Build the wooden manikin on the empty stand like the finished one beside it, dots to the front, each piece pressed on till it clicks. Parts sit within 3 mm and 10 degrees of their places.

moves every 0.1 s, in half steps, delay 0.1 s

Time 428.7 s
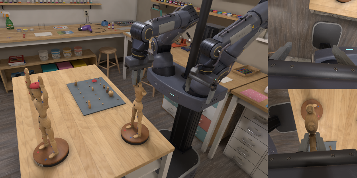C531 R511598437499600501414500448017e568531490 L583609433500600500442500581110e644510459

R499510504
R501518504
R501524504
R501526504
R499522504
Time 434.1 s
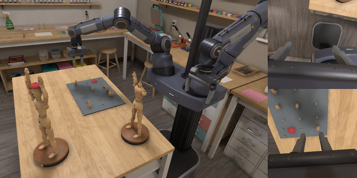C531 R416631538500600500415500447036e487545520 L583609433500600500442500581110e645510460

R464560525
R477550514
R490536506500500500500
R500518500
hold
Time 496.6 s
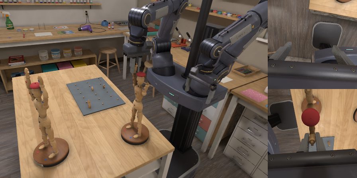C531 R509587441499600501415500447016e555518503 L583609433500600500442500581110e644509459

hold
hold
hold
R501508502
R501516502
R501520502
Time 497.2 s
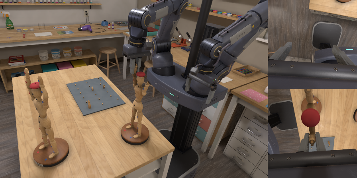C531 R508587441499600500415499447016e555518503 L583609433500600500442500581110e644509459

R502524501
hold
R504520499
hold
hold
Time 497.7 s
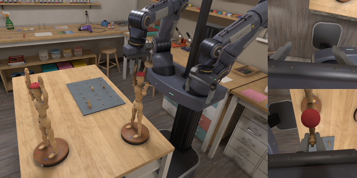C531 R508588442498600501415499447016e556518503 L583609433500600500442500581110e644509459

R504504499
R505492497
R502492499
R499494502
hold
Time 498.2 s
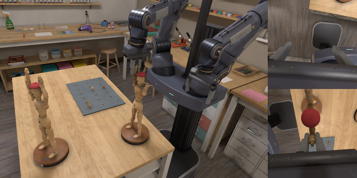C531 R509588441499600501415500447016e556518503 L583609433500600500442500581110e644509459

hold
R501494504500500500517
hold
hold
hold
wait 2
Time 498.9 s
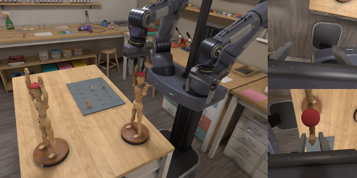C531 R509587441499600501415500447033e555518503 L583609433500600500442500581110e644509459

hold
hold
R501488502500500500503
R501472504
R498452506
R492442508
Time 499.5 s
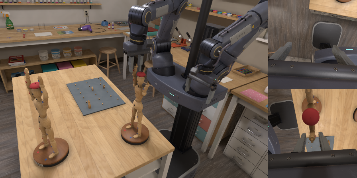C531 R509583441499600501415500447036e555517504 L583609433500600500442500581110e644509459

R461470527
R431506545
R419536552
R419548552e466502501
R424556549e466506497
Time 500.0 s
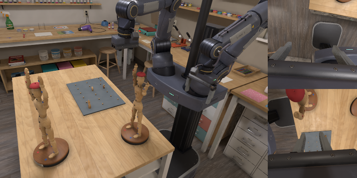C531 R494582450499600501415500447036e548515507 L583609433500600500442500581110e644509459

R426560548e460508495
R428562549498500499500e458512494
R431564547
R431568547
R434568544
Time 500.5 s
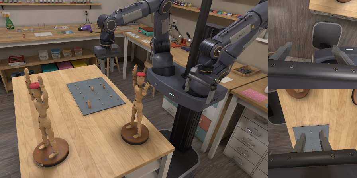C531 R473600463500600500415500447036e537518505 L583609433500600500442500581110e644510459

R436570542
R436576542
R439580539
R442582538
R449586534
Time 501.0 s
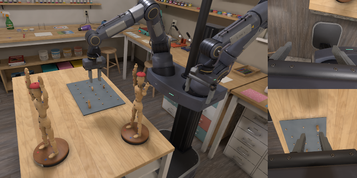C531 R456621473500600501415500447036e521526502 L583609433500600500442500581110e645510459

R459588528
R471582521
R481572516
R492554508
R497536503
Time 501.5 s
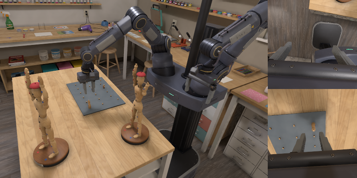C531 R447644479500600501415500447036e508538499 L583609433500600500442500581110e645510460

R499516502
hold
R501500502
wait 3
R500498500
hold
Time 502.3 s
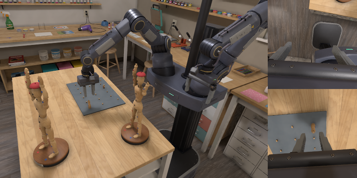C531 R446647479500600500415500447036e506541498 L583609433500600500442500581110e645510459

hold
hold
R499510502500502500500
R499524502
R498544501
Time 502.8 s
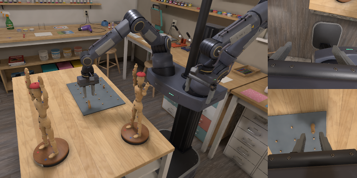C531 R446649479500600501415500448036e506542498 L583609433500600500442500581110e645510459

R498562499498502499500
R500572500
R501568502
R501554502e487540486
R501534502
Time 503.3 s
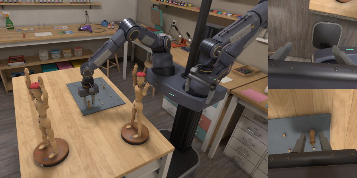C531 R446666479500600500414500449036e500552496 L583609433500600500442500581110e645510460

R501516502500500500500
hold
hold
hold
R502498501500500500464
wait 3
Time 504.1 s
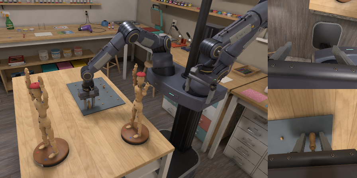C531 R446669479500600500414500449036e500556494 L583609433500600500442500581110e644509459

hold
hold
hold
hold
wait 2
R499488502
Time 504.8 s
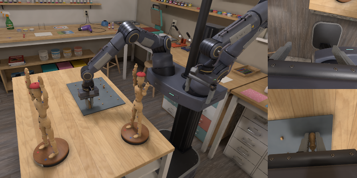C531 R446669479500600500414500449016e500556494 L583609433500600500442500581110e644509459

R499474502
R502452501
R504434499
R508416492
R510404486
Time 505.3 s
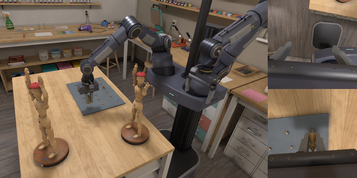C531 R446657478500600500414500449016e502549496 L583609433500600500442500581110e644509459

R517400478
R523398469
R531404463
R534410460
R540412455
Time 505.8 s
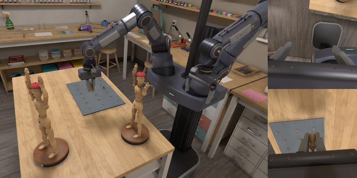C531 R452631470500600500414500449016e513535498 L583609433500600500442500581110e644509459

R543416452
R549418449
R554422449e546484492
R556424447
R559426446
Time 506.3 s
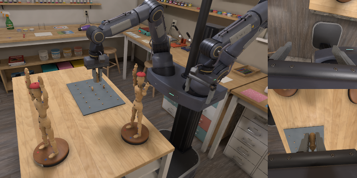C531 R465608456500600500414500449016e526527498 L583609433500600500442500581110e644509459

R563430447
R564434449
R568436448
R572438450
R574444452
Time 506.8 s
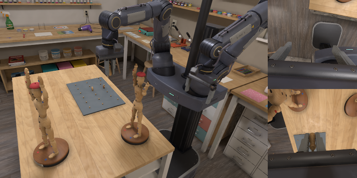C531 R483590441500600500414500449016e536525497 L583609433500600500442500581110e644509459

R578444451500500500500
R579450454
R585454455
R588464458
R588476460
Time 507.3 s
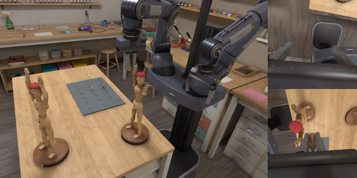C531 R505576427500600500414500449016e545526494 L583609433500600500442500581110e644509459

R579500468
R559522481
R536530491
R517528499500500500500e519508493
R504516501e510508494
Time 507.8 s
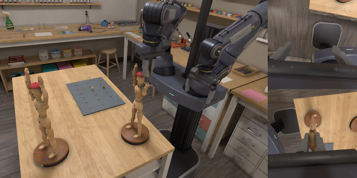C531 R521579421500600501414500449016e553528491 L583609433500600500442500581110e644509459

Re503502497
hold
R501500504
hold
hold
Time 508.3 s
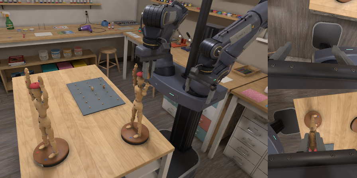C531 R521581420500600501414500449016e554528491 L583609433500600500442500581110e644509459

R502502501
R505506497
R505508495
R503508497
R502508501
R501508502501500498500
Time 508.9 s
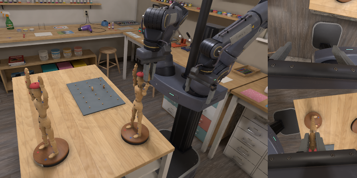C531 R522583419500600501414500449016e555530490 L583609433500600500442500581110e644509459

R501506502
R501506502
R501508504
R501510504
R501508502
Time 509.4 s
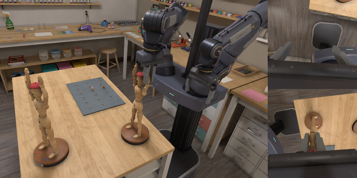C531 R522585419501600501414501449016e555530489 L583609433500600500442500581110e644509459

R499510502
hold
hold
R501510504
R501516502
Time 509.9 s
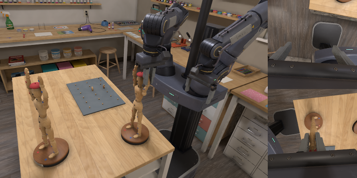C531 R522587419501600501414501449016e555530489 L583609433500600500442500581110e644509459

R501520504500500500500
R498524506
hold
hold
hold
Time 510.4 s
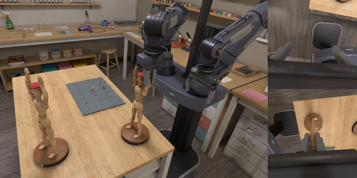C531 R523588418501600499414500448016e556530490 L583609433500600500442500581110e644509459

hold
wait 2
R496504507
R496492507
R496492505
hold
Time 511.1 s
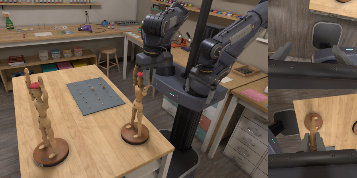C531 R522588419501600501414501449016e555530490 L583609433500600500442500581110e644509459

hold
R503494503500500500517
hold
R501494502
hold
hold
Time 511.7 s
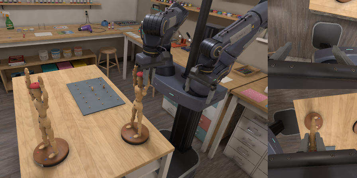C531 R522588419501600501414501449016e555530489 L583609433500600500442500581110e644509459

hold
hold
hold
hold
hold
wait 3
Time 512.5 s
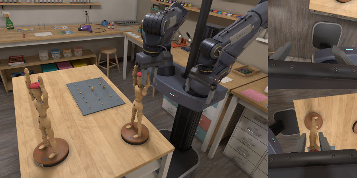C531 R522587419501600501414501449033e555530489 L583609433500600500442500581110e644509459

R501486504500500500497
R501472504500500500497
R498450506
R497436512
R483434537
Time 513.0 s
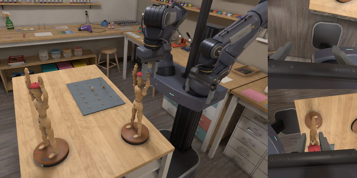C531 R522579419501600501414501449033e554529490 L583609433500600500442500581110e644509459

R467446566
R457468588
R452492597e513450564
R452510599e511456563
R452518597499500502500e504462561
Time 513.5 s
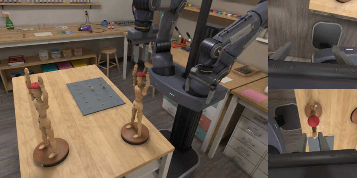C531 R512571439501600501414501449030e553518503 L583609433500600500442500581110e644509459

R450524598
R450528598
R453530593
R455534595
R453536593
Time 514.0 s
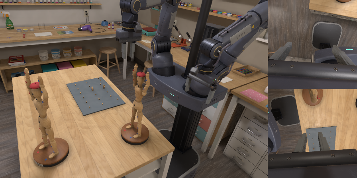C531 R498579465501600500414501449030e552509519 L583609433500600500442500581110e644510459

R454538591
R454540591
R456542591
R454546591e478494527
R457546586
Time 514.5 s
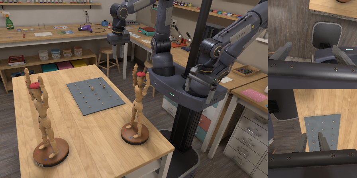C531 R486590489501600500414501449030e546505532 L583609433500600500442500581110e644510459

R457550588502498501500
R457554588
R458556584499500502500
R458558582
R460562578
